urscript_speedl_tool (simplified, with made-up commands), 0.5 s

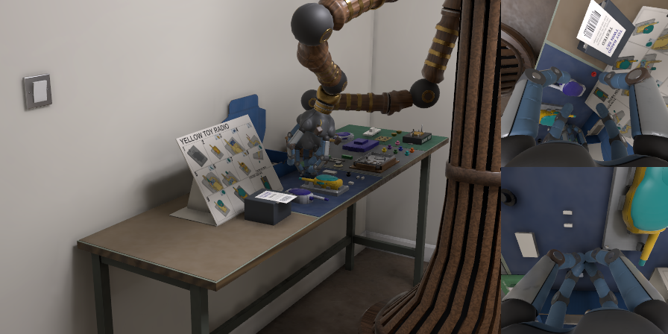R 220 761 2475, -1 100 0, -97 -1 -24, 4, tips 0 -11 177, 14 0 178, 0 13 177, -13 0 177. L 164 615 2157, -34 94 9, -72 -20 -67, 80, tips 0 50 179, 50 0 179, 0 -50 179, -50 0 179. Base. Camera 783, 0 28 96, 100 1 0

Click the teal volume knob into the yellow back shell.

right: speedl(in_tool([-0.028, -0.038, 0.000, 0.01, 0.00, 1.21]), a=5)
right: rq_move(255)
right: set_thumb([0.000, 0.002, 0.001])
right: set_index([0.000, 0.000, 0.000])
right: set_middle([0.000, 0.000, 0.000])
right: set_ring([0.001, 0.002, -0.001])
left: speedl(in_tool([0.000, 0.000, 0.000, 0.00, 0.00, 0.00]), a=5)
left: rq_move(151)
left: set_thumb([0.000, 0.000, 0.000])
left: set_index([0.000, 0.000, 0.000])
left: set_middle([0.000, 0.000, 0.000])
left: set_ring([0.000, 0.000, 0.000])
set_base([0.000, 0.000, 0.000])
